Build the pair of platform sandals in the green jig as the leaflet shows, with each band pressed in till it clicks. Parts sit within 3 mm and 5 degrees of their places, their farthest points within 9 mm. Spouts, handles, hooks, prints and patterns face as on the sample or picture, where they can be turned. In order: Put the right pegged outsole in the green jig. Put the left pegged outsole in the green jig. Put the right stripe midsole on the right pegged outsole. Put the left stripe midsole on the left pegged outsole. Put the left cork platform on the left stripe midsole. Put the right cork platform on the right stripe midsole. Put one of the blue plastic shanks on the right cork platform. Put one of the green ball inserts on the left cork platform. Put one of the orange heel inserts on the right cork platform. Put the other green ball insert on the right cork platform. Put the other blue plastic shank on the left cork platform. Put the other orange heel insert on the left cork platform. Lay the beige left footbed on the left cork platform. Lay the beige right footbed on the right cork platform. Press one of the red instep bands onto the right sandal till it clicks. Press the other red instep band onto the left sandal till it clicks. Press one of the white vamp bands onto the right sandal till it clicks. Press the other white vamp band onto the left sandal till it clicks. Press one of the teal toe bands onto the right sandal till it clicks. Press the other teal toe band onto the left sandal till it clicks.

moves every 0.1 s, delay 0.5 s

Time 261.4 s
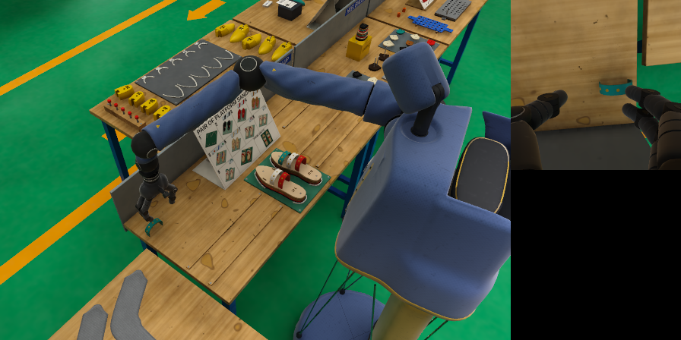C547 R411840512501600499427500432086t500445677i515554678m485553678e503719564

hold
hold
hold
R501499500
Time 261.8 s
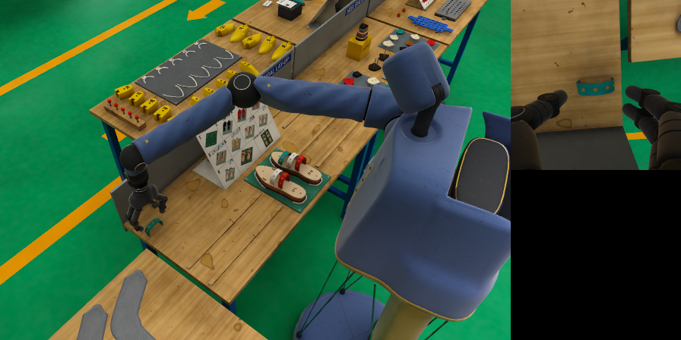C547 R404847507501600500427501432086t500445677i515554678m485553678e498724549

hold
R502499501
R502499501
hold
hold
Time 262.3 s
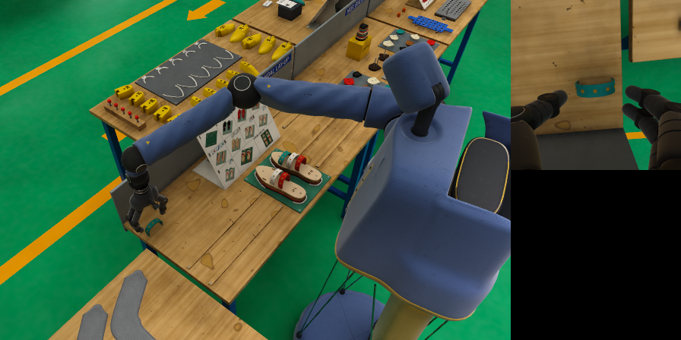C547 R404848507500600500427500432086t500445677i515554678m485553678e498725549

R501504498
R502510498
R502515498
R501516499t500504500i500496500m500496500
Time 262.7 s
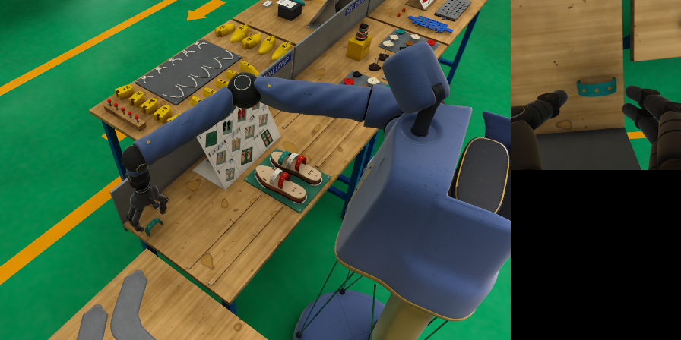C547 R404848508500600500427500432086t500445677i515554678m485553678e499725550

R501514499t500512500i500488500m500488500
R501510499i500488500m500488500
R501505499t500512500i500488500m500488500
Rt500505499i500496500m500497500
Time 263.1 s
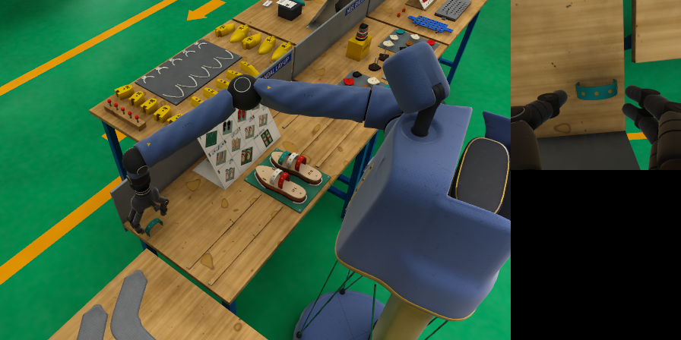C547 R404851507500600500427500432086t500445677i515554678m485553678e499727550

Rt500518496i500486498m500489498
Rt500531491i500475495m500481495
Rt500534489i500471493m500478494
Rt500535489i500464492m500481495
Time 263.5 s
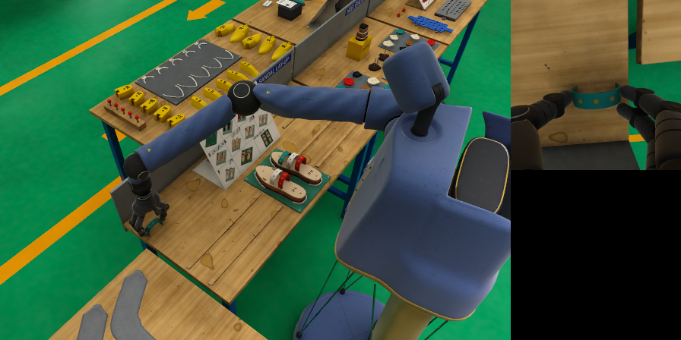C547 R404857507500600500427500432068t500454677i515545678m485543678e498732548

R501499499i500460491
R501494499t500530491i500457490
R502487500t500527492i500459491m500500501
R510479505t500525493i500463492m500503501
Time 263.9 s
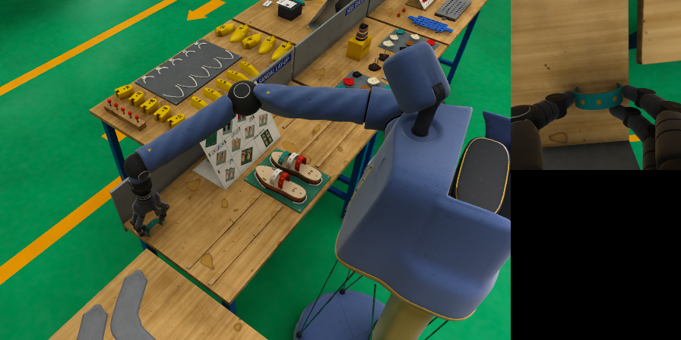C547 R404857507500600500427500432056t500459676i515548678m485528675e498732548

R520475511t500523494i500464493m500504502e507481528
R533480518t500522495i500465494e512482543
R544487524499500500500t500521495i500464493m500503501e519488554
R548493527t500520495m500503501e523493557
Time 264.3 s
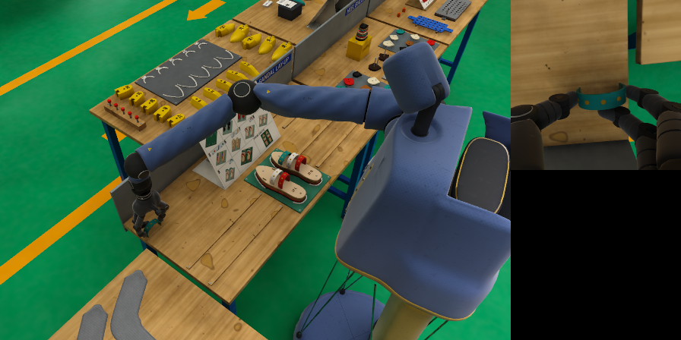C547 R404856507500600500427500432046t500464675i515551678m485514671e499731549

R548495527t500519495i500467494m500503501e524494552
R550500526499500498500i500465493e525499549
R547496526t500518495m500502500e527497547
R548497526499500499500i500464493m500501500e529497544
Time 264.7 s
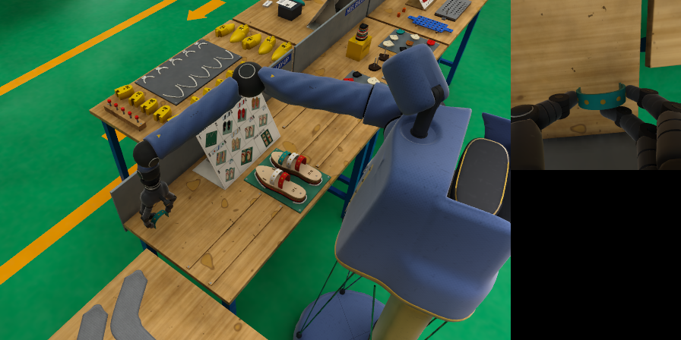C547 R415848513499600500427499432049t500463676i515551679m485517673e502723562

R548496526499500499500e531498543
R548496526t500520495i500463493m500499500e532498541
R548498526499500498500t500522494i500463492e533498539
R547496526e535498538
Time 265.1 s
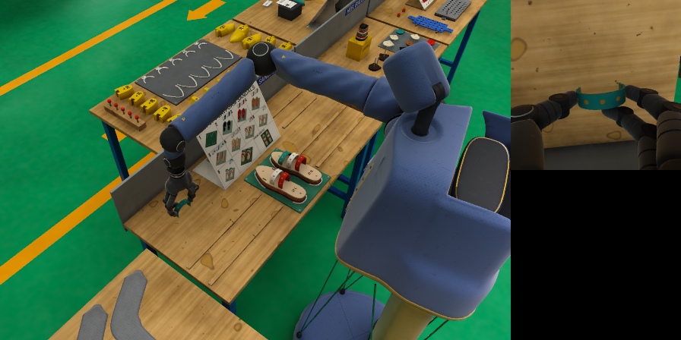C547 R436846526499600499427498432050t500463676i515551679m485520674e514719587

R548498526499500499500e537500536
R548497526e538498534
R548496526499500499500t500526493i500460491m500496499e541497534
R547496526t500529491i500458490m500494498e543499533
